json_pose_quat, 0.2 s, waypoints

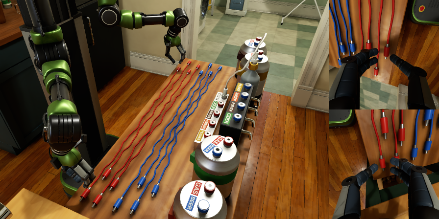R 326 -465 65, 27 2 -96, 96 -3 27, 26, tips 0 -22 145, 12 22 147, -12 21 146. L 313 381 69, 27 -2 -96, -96 -2 -27, 25, tips 0 22 145, 12 -21 146, -12 -21 147. Base. Camera 760 -804 747, -31 71 -63, 92 40 0
{"right": {"position": [0.326, -0.465, 0.065], "rotation": [0.085, 0.709, 0.692, 0.105], "gripper": 0.026, "thumb": [0.000, -0.022, 0.145], "index": [0.012, 0.022, 0.147], "middle": [-0.012, 0.021, 0.146]}, "left": {"position": [0.313, 0.381, 0.069], "rotation": [0.091, -0.706, 0.694, -0.104], "gripper": 0.025, "thumb": [0.000, 0.022, 0.145], "index": [0.012, -0.021, 0.146], "middle": [-0.012, -0.021, 0.147]}, "base": [0.000, 0.000, 0.000]}

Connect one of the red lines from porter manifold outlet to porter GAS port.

{"right": {"position": [0.323, -0.476, 0.058], "rotation": [0.085, 0.702, 0.701, 0.086], "gripper": 0.025, "middle": [-0.012, 0.020, 0.146]}, "left": {"position": [0.308, 0.384, 0.060], "rotation": [0.084, -0.703, 0.701, -0.085], "gripper": 0.026}}
